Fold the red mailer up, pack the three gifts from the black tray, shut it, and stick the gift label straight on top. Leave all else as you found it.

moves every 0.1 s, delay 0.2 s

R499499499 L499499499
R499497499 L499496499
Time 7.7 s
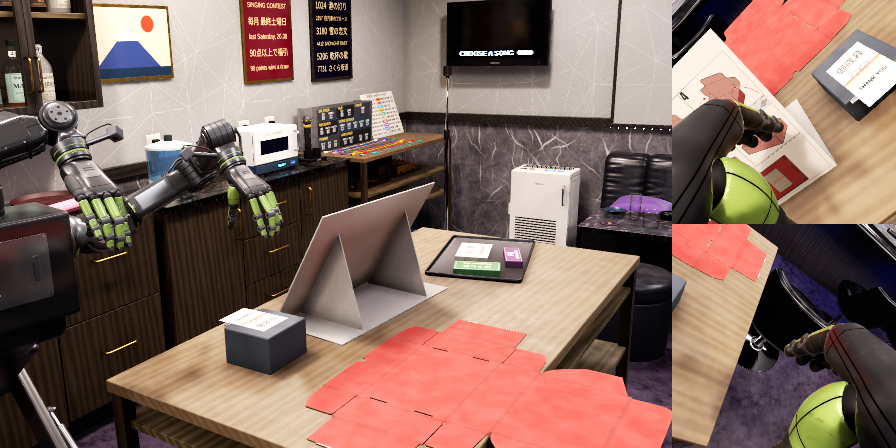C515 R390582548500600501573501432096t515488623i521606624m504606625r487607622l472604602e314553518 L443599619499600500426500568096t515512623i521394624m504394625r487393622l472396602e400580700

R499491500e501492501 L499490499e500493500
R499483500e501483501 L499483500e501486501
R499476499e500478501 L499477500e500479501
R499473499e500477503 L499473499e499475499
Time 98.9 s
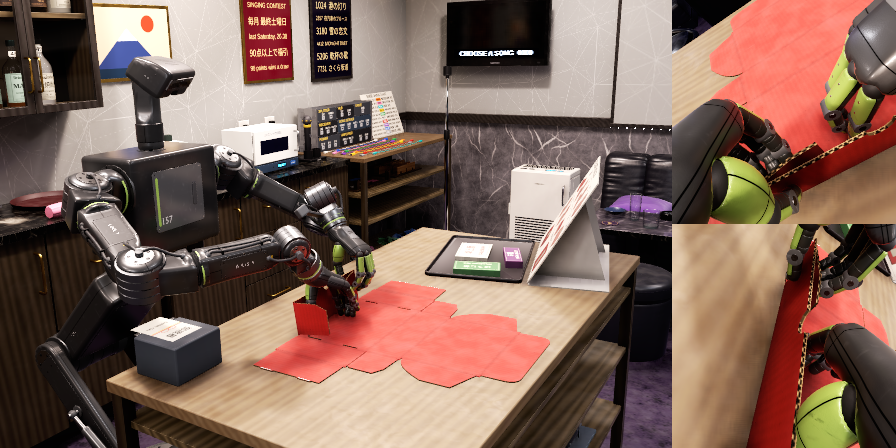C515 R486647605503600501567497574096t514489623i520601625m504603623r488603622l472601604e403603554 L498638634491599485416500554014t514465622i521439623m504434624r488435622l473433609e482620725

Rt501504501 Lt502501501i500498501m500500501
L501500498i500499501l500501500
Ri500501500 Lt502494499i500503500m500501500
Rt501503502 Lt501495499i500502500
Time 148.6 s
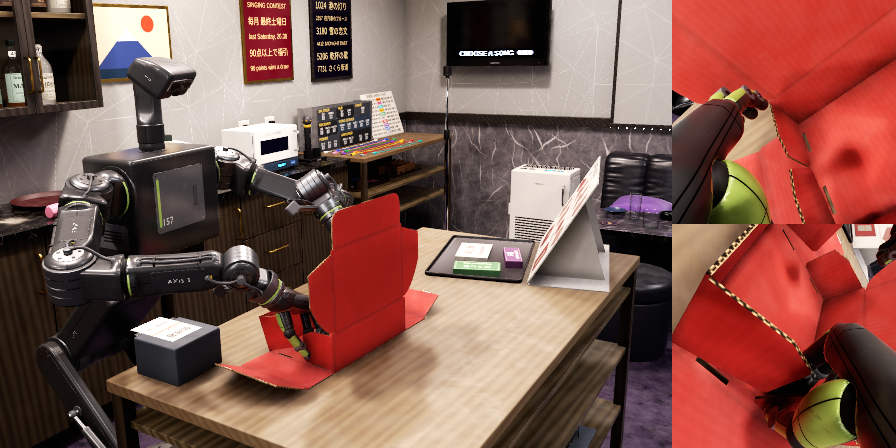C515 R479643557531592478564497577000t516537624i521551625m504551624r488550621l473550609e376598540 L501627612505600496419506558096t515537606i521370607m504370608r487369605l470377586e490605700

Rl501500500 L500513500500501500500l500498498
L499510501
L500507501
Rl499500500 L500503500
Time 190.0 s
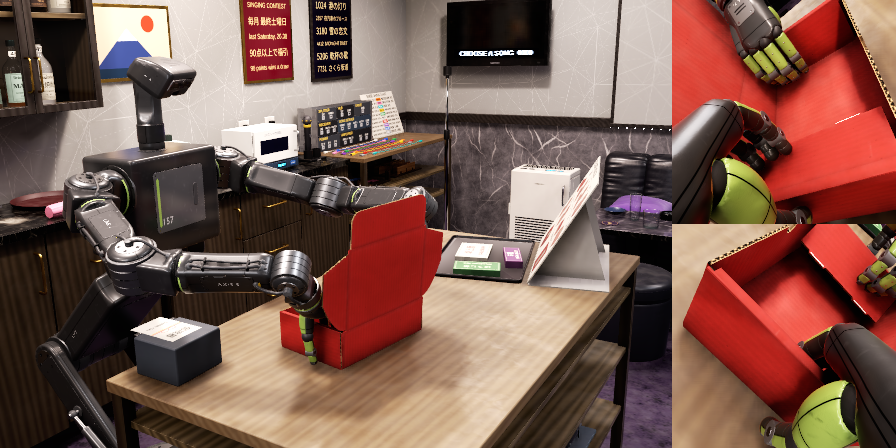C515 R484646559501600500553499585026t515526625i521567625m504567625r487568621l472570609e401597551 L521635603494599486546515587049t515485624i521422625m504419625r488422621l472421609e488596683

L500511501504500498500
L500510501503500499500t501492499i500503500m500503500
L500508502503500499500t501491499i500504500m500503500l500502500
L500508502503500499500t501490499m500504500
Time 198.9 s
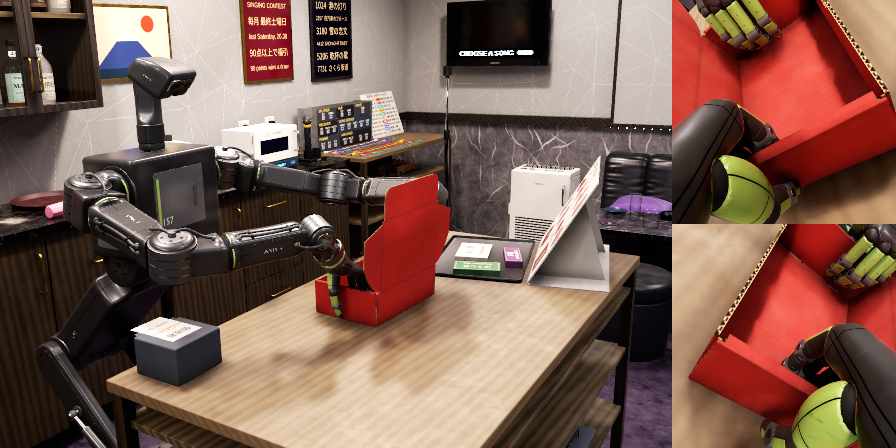C515 R497643614500600500565500576029t515525624i521569625m504569625r487569622l473571609e415597563 L537643659500600500548500588004t515460622i520442624m505440623r488437621l473436609e492599721

R494462505500500499500e501479496
R495459509500499497500e500477496
R501467517498498492500
R509478525497497487500
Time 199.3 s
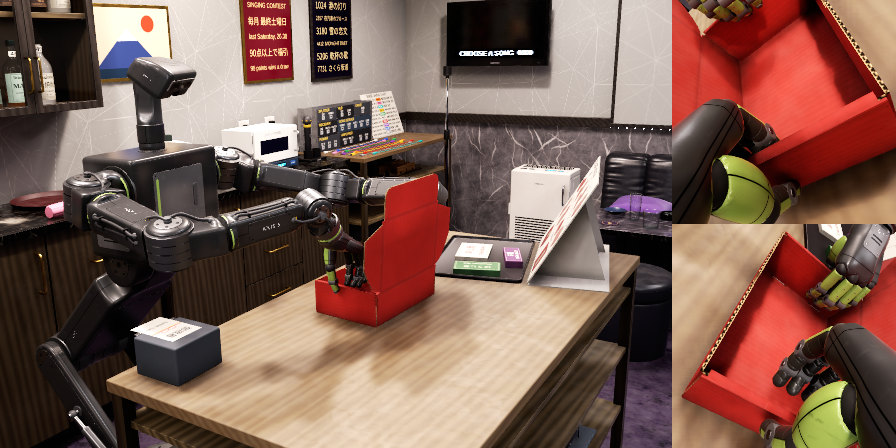C515 R495628616501600500565499576030t515524624i521569625m504569625r487569622l473572609e416590561 L537643659500600500548500588004t514461623i520443624m505440623r489437621l472436609e492599721

R514485530497496484500 Lt499476489i500512495l501504499
R515489529498496483500
R515491529498496483500
R515491528497495483500
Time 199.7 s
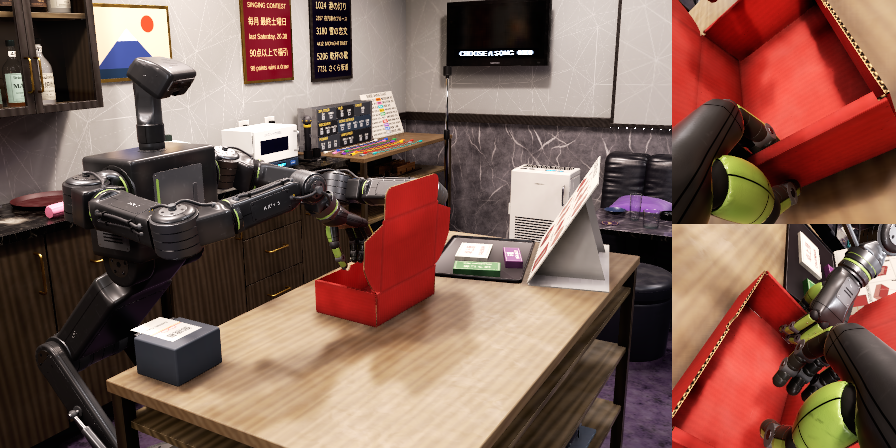C515 R502618628524597495560489580030t515524624i521569625m504569625r487569622l473572609e419585565 L537643659500600500548500588004t514461623i520443624m505440623r489437621l472436609e492599721

R515492527497496483500
R513492525498496485500e508500512
R510493520498497488500e506498509
R507495513498498491500
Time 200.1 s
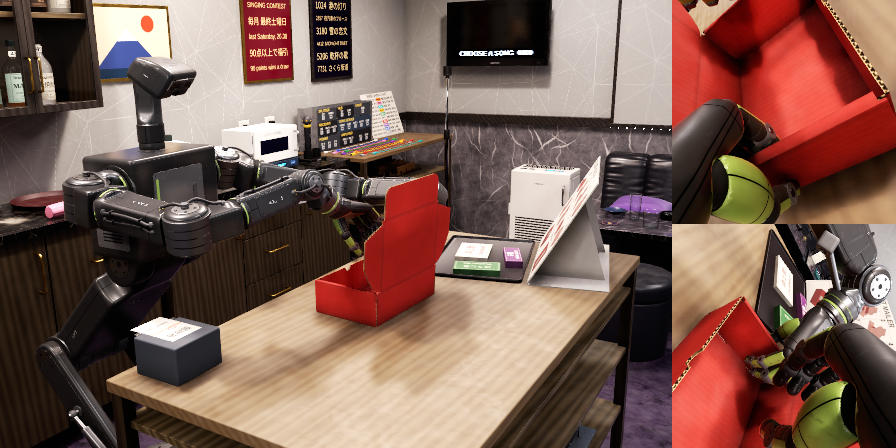C515 R509615638545589492552481583030t515524624i521569625m504569625r487569622l473572609e423586569 L537643659500600500548500588004t514461623i520443624m505440623r489437621l472436609e492599721

R503498507499499495500
R501497502
Lt500477489r500504498l502505499
hold
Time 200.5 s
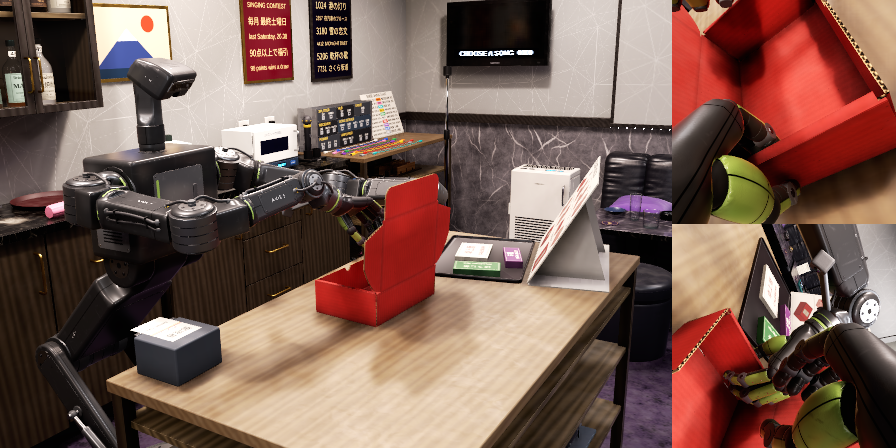C515 R513614643554584491548478585030t515524624i521569625m504569625r487569622l473572609e425585572 L537643659500600500548500588004t514461623i520443624m505440623r489437621l472436609e492599721

Rt501500500i500501500
Rt515505501i501512501m500505502r500501500
Rt540525492i502536498m500522504r500512502l498504500
Rt550545477i504555487m500555498r498534501l494519498
Rt537559461i505559473m500570482r496559488l490535490
Rt503560455i503538477m501557475r496556479l490542480
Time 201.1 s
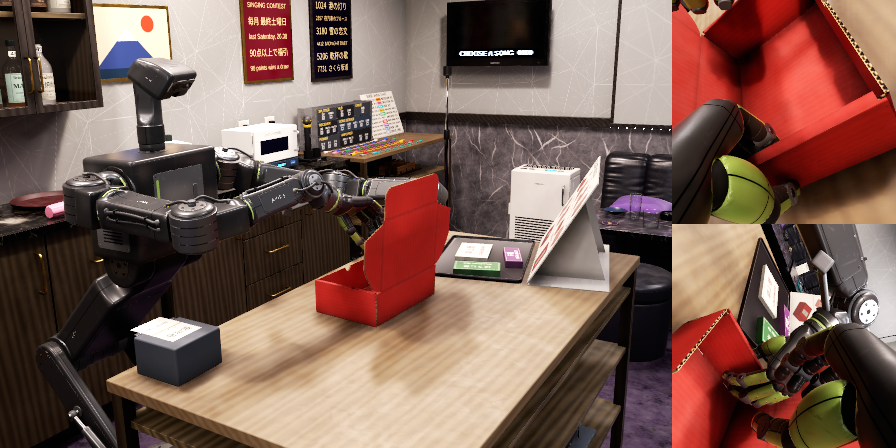C515 R513613643554584492548478585034t531530625i522582626m504576627r487572623l473572609e425585572 L537643659500600500548500588004t514461622i520443624m505440623r488438620l472437609e492599721

Rt490539469m501527483r498536480
Rt489518486i501506494m501510491r499515488l498511492
Rt495502500i500481512m500495504r500506494l500502498
Rt500490511i497432516m500453520r501477514l501491507
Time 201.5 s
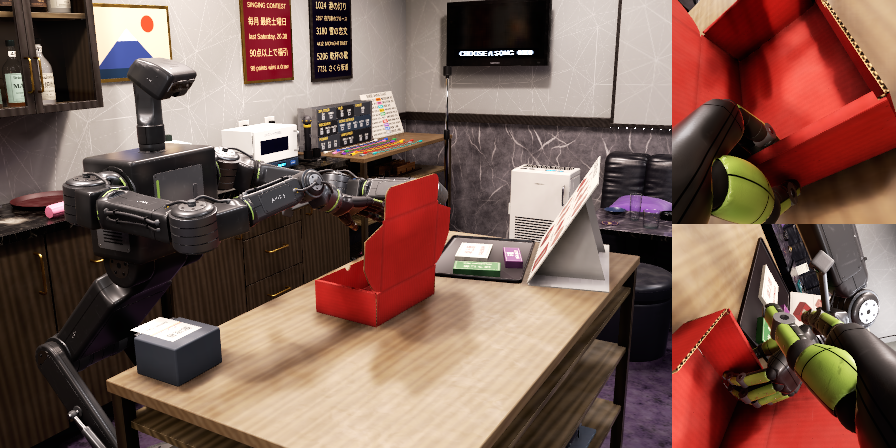C515 R513613643554584491548478585031t563598578i526640601m504647608r483635607l462616593e425585572 L537643659500600500548500588004t514461622i520443624m505440623r488438620l472437609e492599721

Rt494478520i494405484m500404502r505423512l506457514
Rt482469522i495424452m501401456r507399474l514425492 Lt501477490r500503499
Rt479474516m501439438r506426445l514431461
Rt482484507m501484454r503472444l515465452
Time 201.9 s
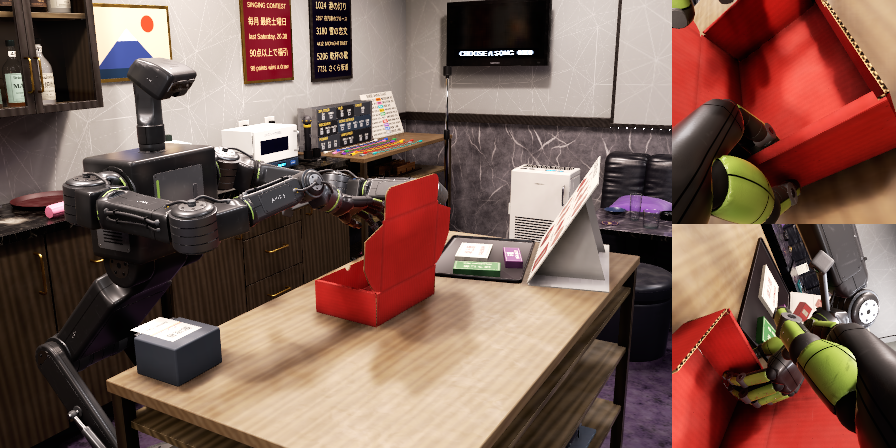C515 R513613643554584491548478585000t557593586i524575616m504601626r484612618l463605600e425585572 L537643659500600500548500588004t514461622i520443624m505440623r488438620l472437609e492599721

Rt492495501l507494471
Rt498496502i500501495l500500491
R500500501t499497501m500500499l500500495 Lt501479491i501509496l501504499
R505503507l499500498 Lt500485494i501506498m499507497r500502499
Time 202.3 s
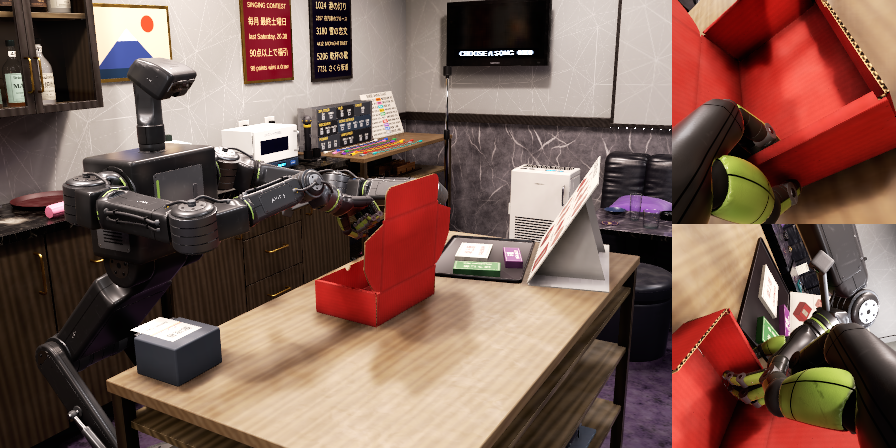C515 R513613643554584491548478585000t535568601i521541567m505540565r490538561l478537559e425585572 L537643659500600500548500588004t515461623i520443624m505440623r488438620l472437609e492599721

R510506515t499499500l500500498 L500506501t500488496i501503499m499506498r500501500
R516510524t501500500 Lt500491497i500502500m500505498
R521513531t499500500e516497535 Lt500492498i500502500m500504499l501503499
R523515533t499500500e515494538 Lt500493498i500501500m500503499r500501500
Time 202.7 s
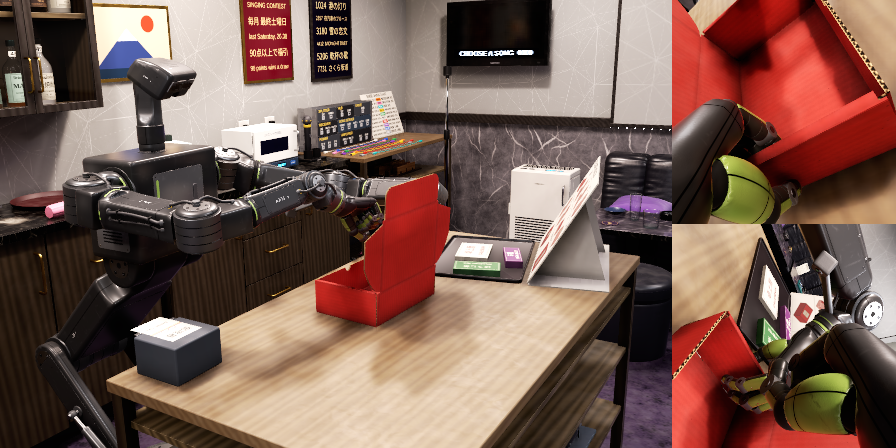C515 R515615646554584492548478585000t535565602i521542563m505540564r490538559l478537555e427586576 L537643659500600500548500588005t515461623i521442624m504440623r488437620l472437609e492599721

R522514531e513502540 Lt500494498m500502499
R516517522e508508531 L498505500t500493498i500503499m500503499l500501500
R510517513 Lt501494498
R504518504 Lm500503500
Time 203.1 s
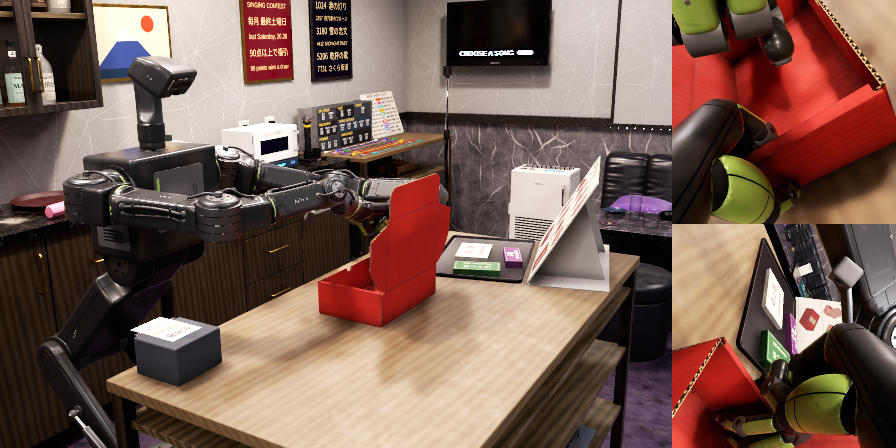C515 R527623661553584492548478585000t535565602i521542563m505540564r490538559l478537555e435587595 L537644659500600500548500588006t514462623i521441625m504440623r488438620l473438608e491599721

R501515500500499499500 L499503499i499502500r500499500
R499513498 Lt502495499
R498511499
R498512499 Li500502499r500499501
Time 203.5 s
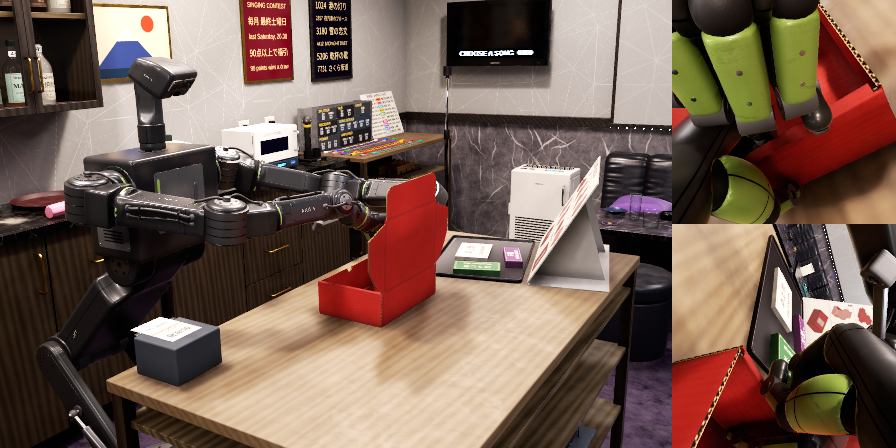C515 R529630663554584491547478585000t535565602i521542563m505540564r490538559l478537555e435590597 L537644659501600500548500588006t514462623i521442625m503440623r488438620l472438608e491599721

R498515499t501499502 L499504499t502494498
R498519499t502498503e498515503 Lt502493498
R498521499e498516504
R498521499t503496504e498511503 Lr500501500
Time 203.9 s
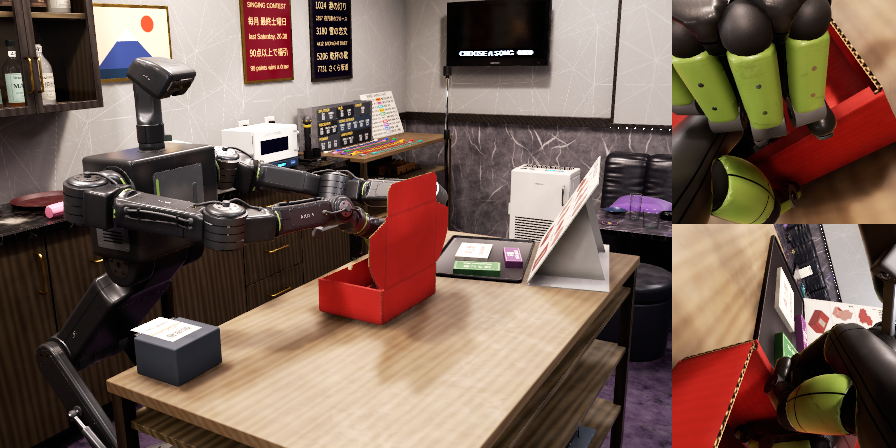C515 R529632662555583493547477585000t532568598i521543563m505540564r490538559l478537555e435592597 L537645659501600500548500588006t514463623i521442625m503441623r488436621l472438608e491599721

Rt504496505e499509504
Rt505494507 Ll499501500
Rt505493508i500499500
Rt506493509 Lt503490497i500503499m501503499r500501500
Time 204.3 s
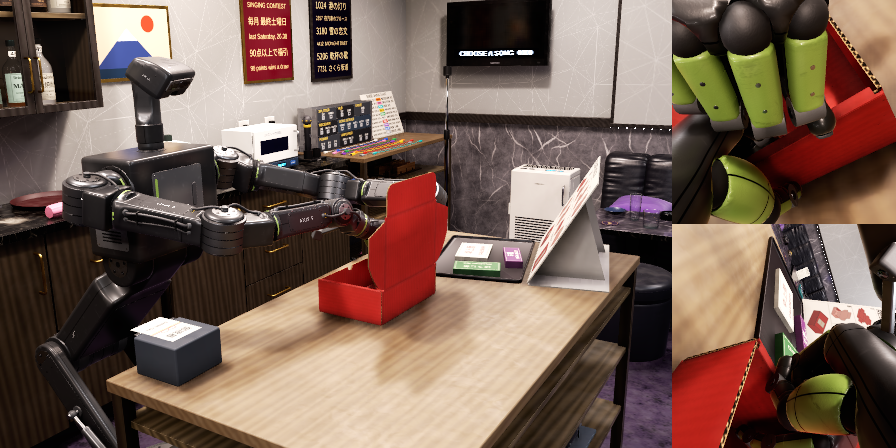C515 R529632662555583495547475585000t532569597i521543563m505540564r490538559l478537555e434594597 L537645659501600500547500588006t514463623i521442625m503441623r488437621l472438608e491599721

Rt506492509 Lt504480492i499509497m501506498r500503499l500502500
Rt507492509i500499500 Lt505476490i499511496m501507497
Rt507491510i500500499 L499503499t504482493i500507498m500505498
Rt508490510 Lt503489496i500504499m500503499r500501500
Rt508489511 Lt501496499i500501500m500501500r500500501l500501500
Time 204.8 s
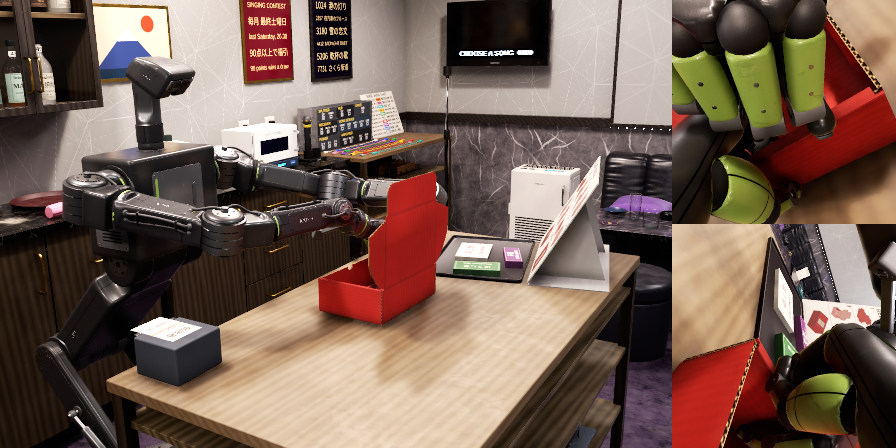C515 R529632662555584495547475585000t532569598i521544562m505540564r490538559l478537555e434594597 L537645659501600500548500588004t514462623i521443624m504441623r488439621l472439609e491599721

Rt509488511i500500499 Lt500501500i500499500m500499500r500498500l500499500
Rt509487512 L500504500t500501500i500498500m500498500l500498500
Rt510486512 Lr500499500
Rt510485512 L500501499r500501500
Rt510484513 Lt500503500i500497500m500497500r500499500l500497500
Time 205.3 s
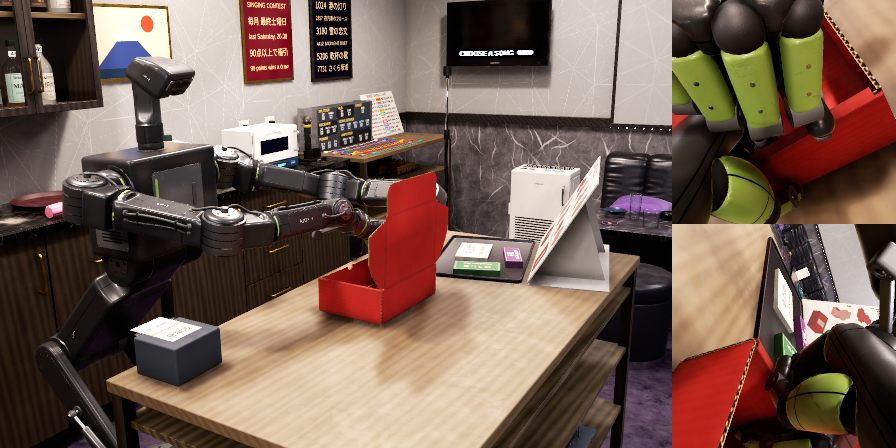C515 R529632662555584495547474585000t533569598i521545562m505540564r490538559l478537555e434594597 L537646660501600500548499588008t514464624i521442625m504440623r488438621l472438609e491600721

Rt511483513 Lm500499500
Rt511482513 L500500500
Rt511481514 Lt501503500i500498500r500499500l500498500
Rt512480514 Lt501505500i500495500m500496501r500496500l500496500
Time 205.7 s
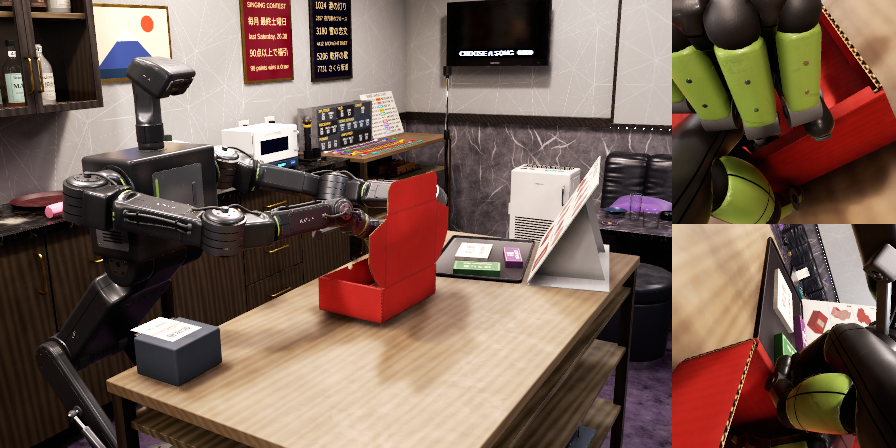C515 R529632662555584495547474585000t533569599i521545562m505540564r490538559l478537555e434594597 L537646659500600500547499588013t514466624i521439625m504438623r488437621l472435609e491600721

L500503500t501505501
R498521500t512479514 L500507500t501504501m500495502
R499515500t512478514 Lt500503501i500497501r500499501
R500509501t513478514 L501506501i500495502
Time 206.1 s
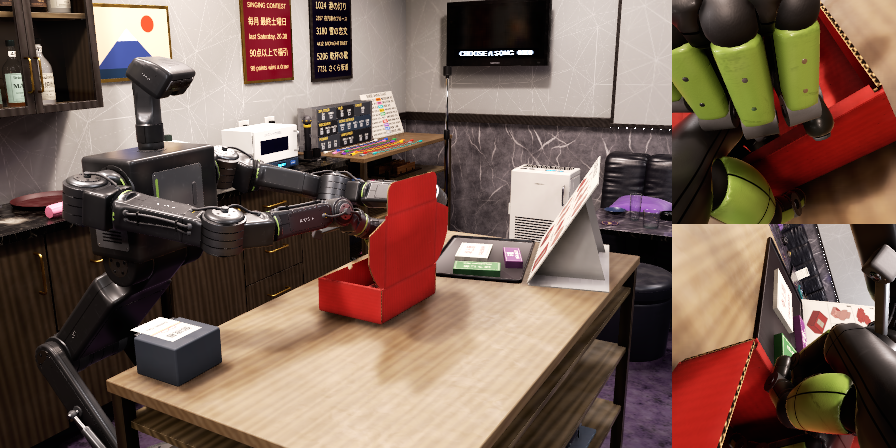C515 R529632662555584495547474585000t533569599i521545562m505540564r490538559l478537555e434594597 L537646659500600500547500588020t515471624i521436624m504435624r488434621l472431609e491600721

R501504502 Lt500501500i500494502m500497501
R500499501i500498501 Li500494502m500497501
R499495501t510482509 L500506501i500494502
R499491500t509485507 Li500494502m500498501
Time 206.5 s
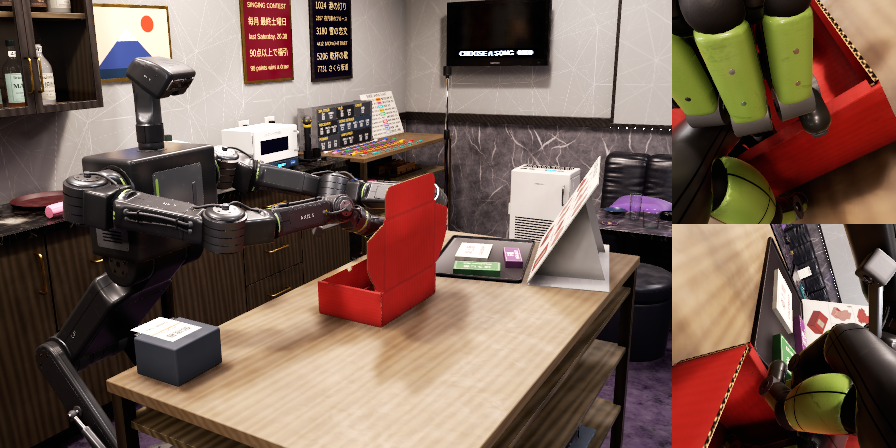C515 R529630663554584494547476585000t536563605i521545561m505540564r490538559l478537555e435593598 L537646659500600499547501588024t515474625i521436624m504434625r488432622l472431609e491600720

R498485498t506489504i500499501
R497482496t503492503e501487496 L499506500501500499500i499494502
R498487497t494507496 Li499494501
Rt491513493
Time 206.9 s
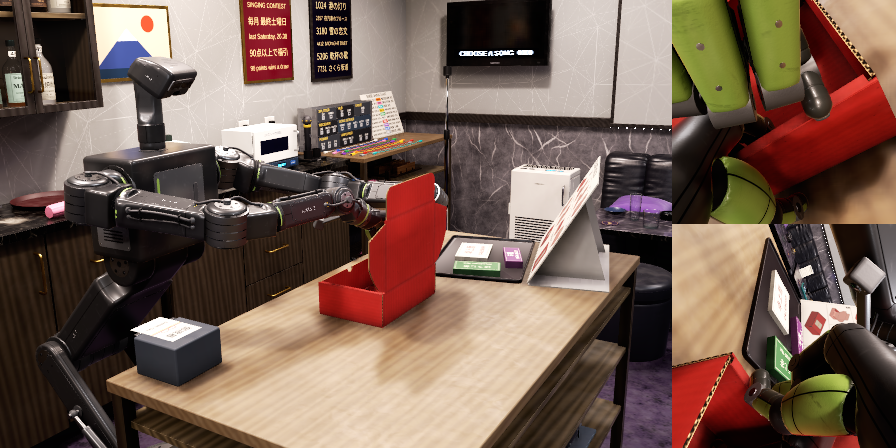C515 R530626664554584492547478585000t545549612i521543563m505540564r490538559l478537555e435590598 L537646660500600499547501588026t515474625i521434625m504432625r488432622l472431609e491600720

Rt491513493
R499499500t494511493 Lm500500501
R498498498t497507495 Lt500502500i500491501m500498501r500498500l500497501
R495494491 L499505500i500490501
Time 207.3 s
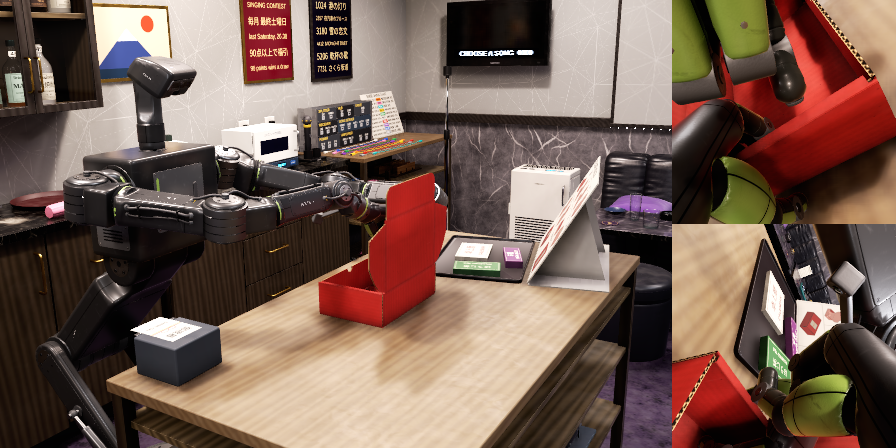C515 R529623663554584492547478585000t538558607i521542563m505540564r490538559l478537555e435588597 L537646659500600499548501588026t515474625i521434625m504432625r488432622l472431609e491600720

R491489482500499500500 L499503500
R485484472500497500500e492488468 L499500500i500491501m499498500
R479482465501497501500e488480460 L499498499
R473484461501498502500e483486457 L498496499i500496501m499498500
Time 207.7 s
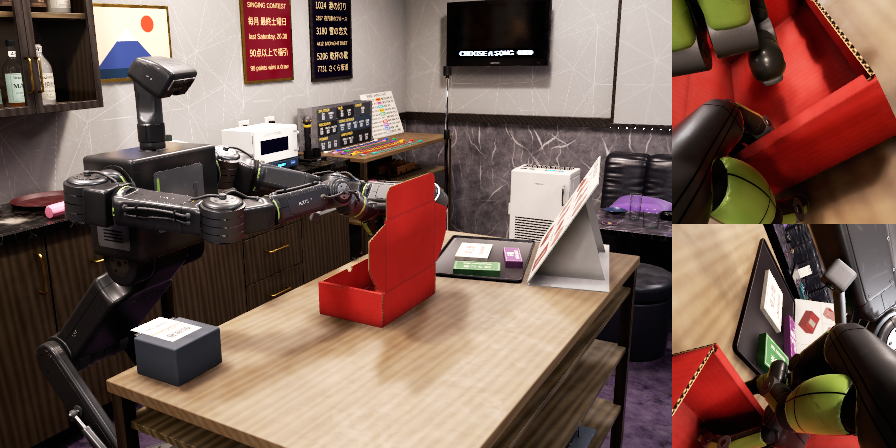C515 R526620658554584492546478586000t535564603i521542563m505540564r490538559l478537555e433585588 L537646659500600499548501588030t515475625i521429625m504431626r488431622l472428610e491600721

R467488461501498504500e479492457 L498493500i500499501m500501500
R464494462501499505500e476497459 L498491501i500505500
R462498462501500506500e474498461 L498492500i500507499
R462498463501500507500 L499490499
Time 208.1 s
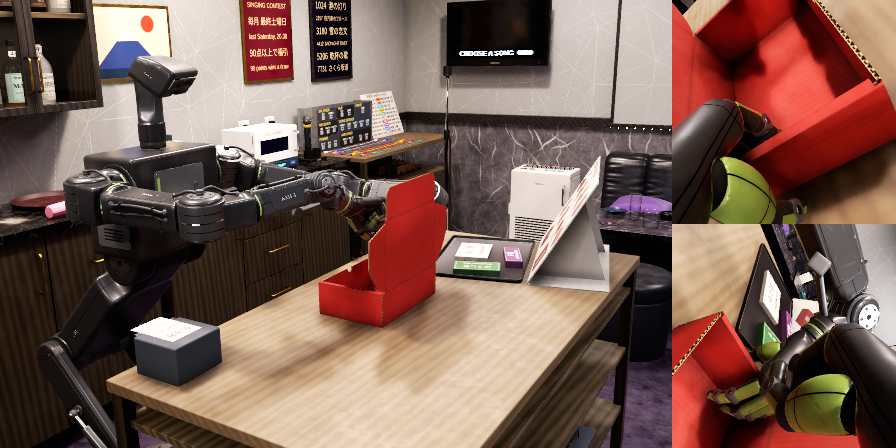C515 R516614644553585495544478587000t535564603i521542563m505540564r490538559l478537555e426581574 L537645659500600500548500588034t515475624i521423627m503429626r488431622l472428610e491599721

R462500463501500507500 L498492500
R462499463501500507500 L498491500
R461500463501500507500 L498492500
R462500464501501507500e465499473 L498491501
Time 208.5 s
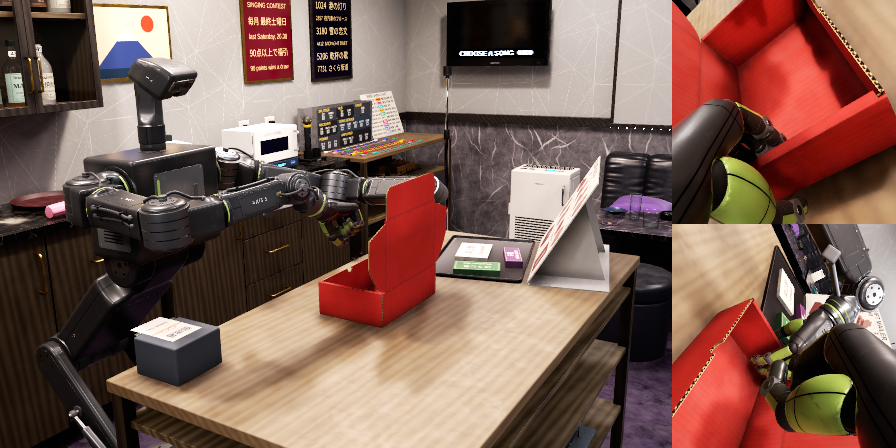C515 R499614628546589497546480587000t535564603i521542563m505540564r490538559l478537555e413580557 L537642659500600500548500588030t515476624i521430626m504431625r488431622l472428610e492598722

R462500463501501507500e461499474 L497490501
R462500463501500507500e461500477 L497489501
R461501463502500507500e459502480 L497489501
R461501463502500507500 L497489501
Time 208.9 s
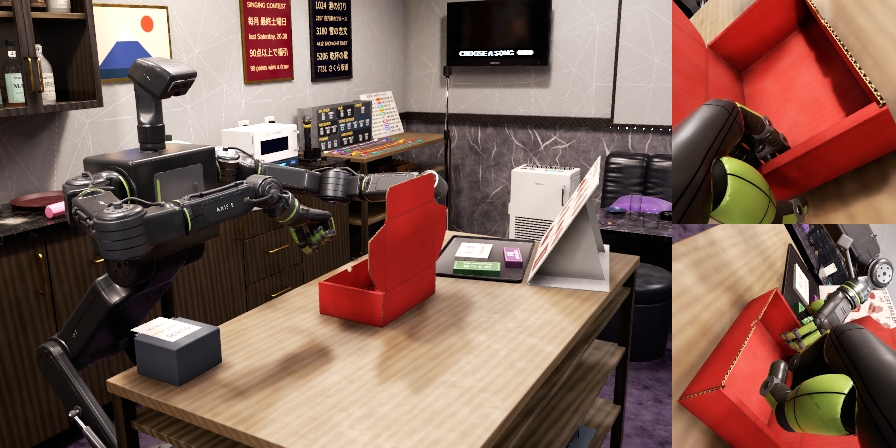C515 R482614613537593498548483586000t535564603i521542563m505540564r490538559l478537555e396580546 L537638660500600500548500588030t515476624i521430626m504431625r488431622l472428610e492597722

R462499463501500507500 L497486501
R462501464501500507500 L496488501
R462500463501500507500 L497488501
R462500463501500507500 L497489501
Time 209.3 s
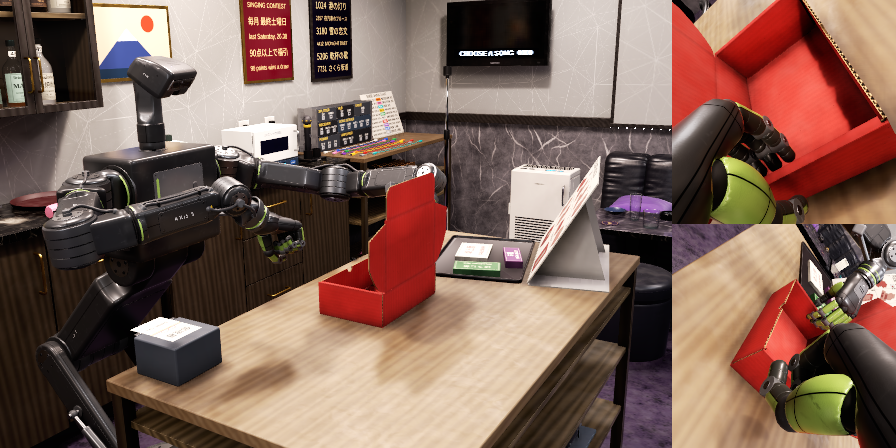C515 R465615598529596500550485585000t535564603i521542563m505540564r490538559l478537555e377581539 L536634660500600500548500588030t515476624i521430626m504431625r488431622l472428610e492595724

R462500463501501507500 L497489501
R462500463502501507500e460497499 L498490501e500498500
R462501463502500507500e462496501 L498491502e501495501
R463500464501500506500 L498492502
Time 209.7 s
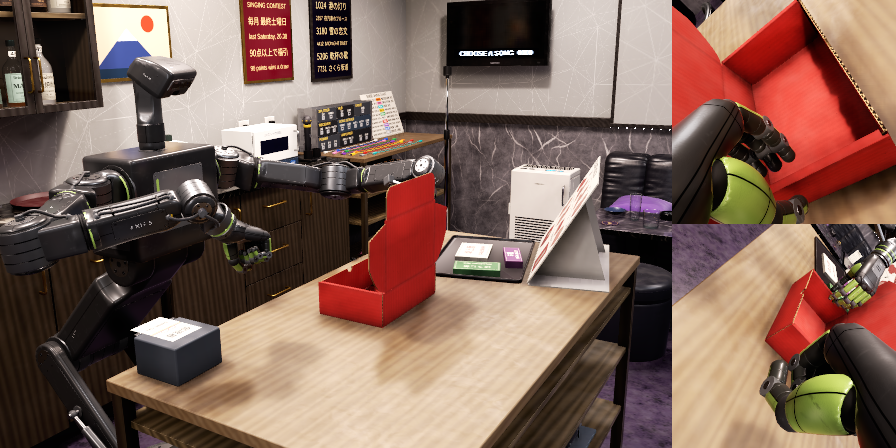C515 R448615582520598502552488585000t535564603i521542563m505540564r490538559l478537555e358582536 L535629661500600500548500588030t515476624i521430626m504431625r488431622l472428610e492594724

R463500464501500506500 L498492501
R464500465501500507500 L498493501
R467500467501500507500 L498494501
R473499474501500505500 L498494501
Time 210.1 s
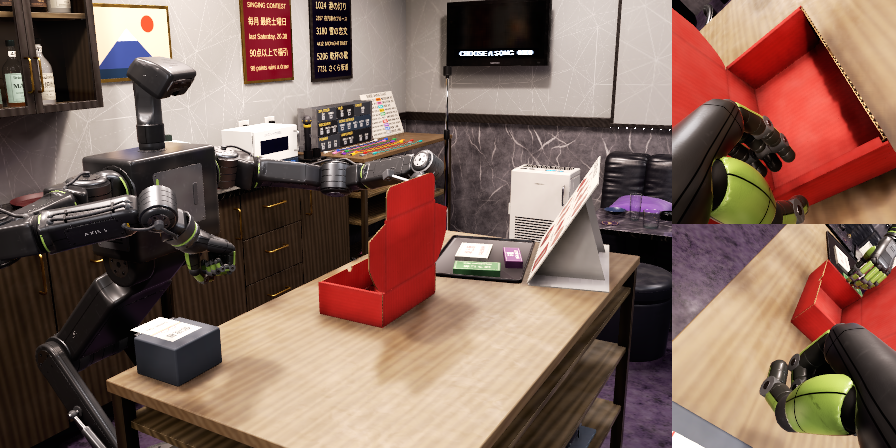C515 R430615567512599504553490584000t535564603i521542563m505540564r490538559l478537555e342581538 L534626661500600500548500588030t515476624i521430626m504431625r488431622l472428610e492592725

R480500482501500504500 L499495501
R489500490 L499497501
hold
hold
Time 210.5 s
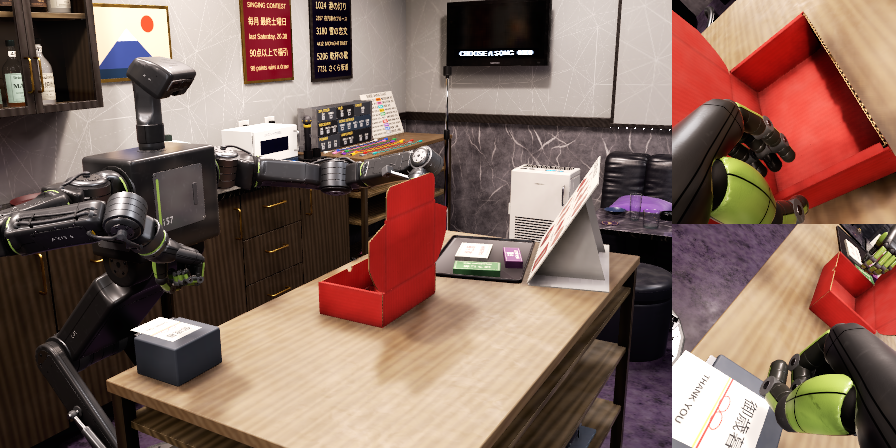C515 R418615556505600506554492584000t535564603i521542563m505540564r490538559l478537555e333580540 L534624661500600500548500588030t515476624i521430626m504431625r488431622l472428610e492591725

hold
hold
hold
L500499502
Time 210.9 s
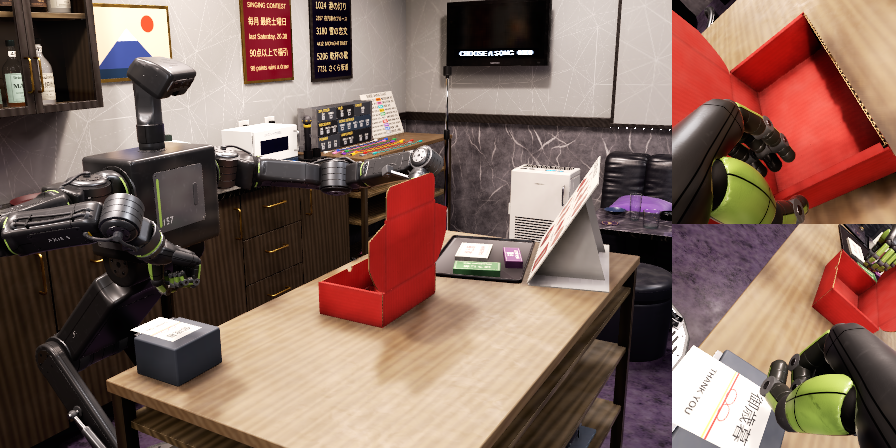C515 R417615555504600506554493584000t535564603i521542563m505540564r490538559l478537555e333580541 L534624661500600500548500588030t515476624i521430626m504431625r488431622l472428610e492591725

R499499502
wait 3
Rt500499501i500499504
Rt498482515i500503527m500502513r500499506l501500501
Rt496448524i502535552m499521540r499506531l501498517
